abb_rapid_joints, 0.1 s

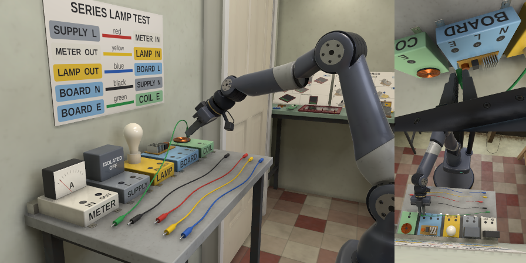R joints 18 32 72 24 35 -35, 682 -148 108, 72 1 -70, -4 100 -3, 11. Torso joints 291. Base. Camera 156 805 356, 45 -86 -22, -89 -46 0
MoveAbsJ [18.0,31.7,71.7,23.7,34.7,-35.3], vmax, fine, tool0;
g_MoveTo 10.6;
Set_torso [291.2];
Set_base [0.0,0.0,0.0];

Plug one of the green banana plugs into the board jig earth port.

MoveAbsJ [17.9,33.1,74.2,27.7,29.9,-37.5], vmax, fine, tool0;
g_MoveTo 0.0;
Set_base [0.0,0.1,0.0];
